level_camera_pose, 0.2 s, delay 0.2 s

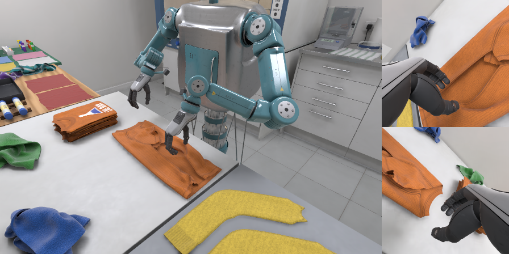R -232 461 923, 1 100 -1, -73 0 -68, 40, tips 15 19 124, 21 75 125, 4 74 125. L -43 476 622, 10 99 10, 72 -14 68, 40, tips 15 -19 124, 21 -75 125, 4 -74 126. Base. Camera 1364, 0 54 84, 100 0 0
R442615481501600499427500432040t500500500i500500500m500500500 L489619405510599510572486568040t500500500i500500500m500500500 B500500500

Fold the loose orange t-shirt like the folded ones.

R442615480501600499430500429046t500495500i500504500m500505500 L488619406510599509574486565046t500505500i500495500m500495500
